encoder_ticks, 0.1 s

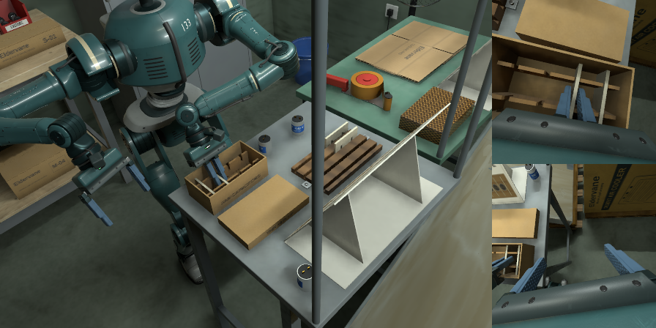R joints 75 86 -67 124 -96 68 21, 435 -334 181, 48 17 -86, 31 -95 -1, 110. L joints 84 0 -104 105 -126 90 115, 394 -66 42, 48 4 -88, 10 -100 0, 13. Torso joints 400. Base. Camera 1169 -436 890, -63 37 -69, 59 80 -11
2905,3028,1281,3462,951,2827,2291,110,3006,2053,867,3244,614,3069,3356,13,400,0,0,2048

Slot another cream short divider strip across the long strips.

2905,3028,1281,3463,950,2826,2291,110,3031,2057,898,3260,645,3092,3347,13,400,0,0,2048
